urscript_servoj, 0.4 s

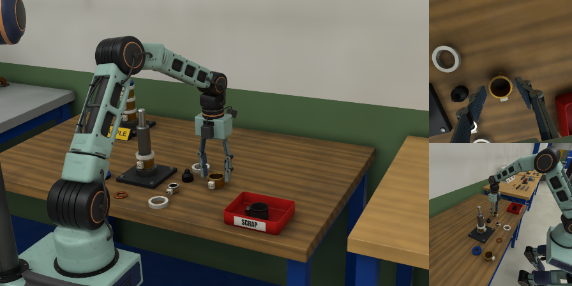R joints -6 34 -19 88 12 60 -15, 568 -72 46, 0 0 -100, -2 -100 0, 67. Torso joints 217. Base. Camera -905 -821 818, 82 42 -38, 44 -90 -4
servoj([-0.0989, 0.5985, -0.3313, 1.5299, 0.2098, 1.0510, -0.2597])
rq_move(131)
set_torso([0.217])
set_base([0.000, 0.000, 0.0000])

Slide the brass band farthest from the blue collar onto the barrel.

servoj([-0.0976, 0.6077, -0.3272, 1.5417, 0.2132, 1.0275, -0.2615])
set_base([0.000, 0.000, 0.0002])
